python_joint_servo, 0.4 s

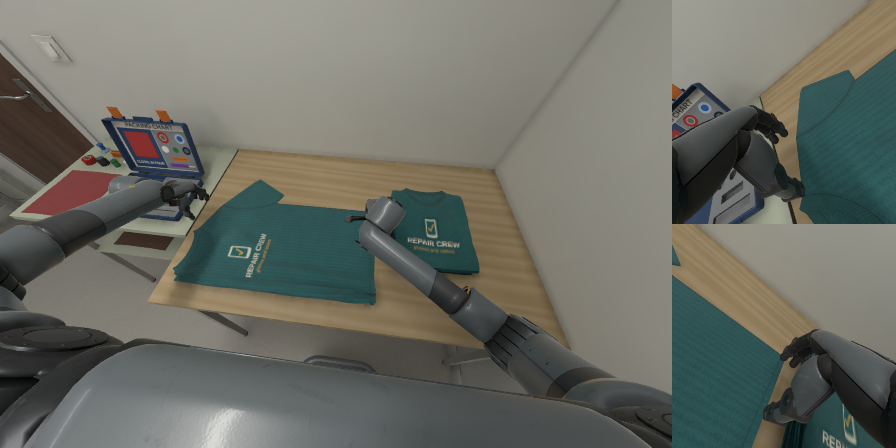R joints 24 23 -49 96 1 -71 60, 574 -51 908, 2 1 -100, 100 0 2, 70, tips 17 4 123, 27 90 125, 6 90 124, -16 90 121. L joints 19 76 -41 77 83 -27 0, 572 559 909, 3 -1 -100, -100 2 -3, 70, tips 17 -3 124, 27 -90 125, 6 -90 125, -16 -90 121. Torso joints 775. Base. Head 7 54. Camera 123 9 1520, 58 7 -81, 12 -99 0
right.servo_j([0.411, 0.407, -0.862, 1.683, 0.017, -1.240, 1.039])
right.gripper.move(0.070)
right.move_thumb(0.017, 0.004, 0.123)
right.move_index(0.027, 0.090, 0.125)
right.move_middle(0.006, 0.090, 0.124)
right.move_ring(-0.016, 0.090, 0.121)
left.servo_j([0.332, 1.323, -0.715, 1.340, 1.444, -0.475, -0.004])
left.gripper.move(0.070)
left.move_thumb(0.017, -0.003, 0.124)
left.move_index(0.027, -0.090, 0.125)
left.move_middle(0.006, -0.090, 0.125)
left.move_ring(-0.016, -0.090, 0.121)
torso.move(0.775)
base.move(0.000, 0.000, 0.000)
head.move(0.122, 0.950)

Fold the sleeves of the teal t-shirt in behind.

right.servo_j([0.474, 0.377, -0.845, 1.587, 0.063, -1.217, 1.011])
left.servo_j([0.425, 1.243, -0.725, 1.225, 1.453, -0.542, -0.066])
left.move_thumb(0.017, -0.004, 0.124)
